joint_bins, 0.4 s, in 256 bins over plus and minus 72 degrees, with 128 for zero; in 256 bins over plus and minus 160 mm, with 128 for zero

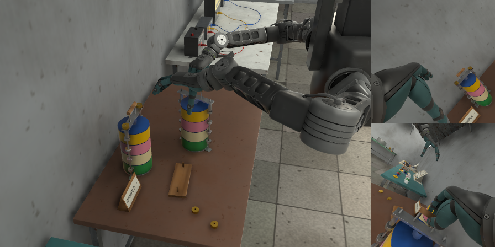R joints 17 67 -24 115 106 -39 -44, 506 -222 308, 25 37 -89, 46 76 45, 10, tips 16 33 124, 24 58 125, 7 58 126, -10 44 55. L joints 131 60 -123 127 -128 43 -117, 550 158 475, 41 -8 -91, -82 40 -41, 96, tips 15 12 123, 21 -106 124, 4 -106 125, -13 -107 122. Torso joints 409. Base. Camera 430 1193 1125, 7 -81 -58, -100 -8 -1

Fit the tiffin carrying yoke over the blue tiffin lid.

128 127 128 128 128 128 128 0 127 112 134 129 135 131 129 136 132 128 128 128 128 128 128 128 128 128 128 255 128 128 128 128 128 128 128 128 128 128 128 128 128 128 128 128
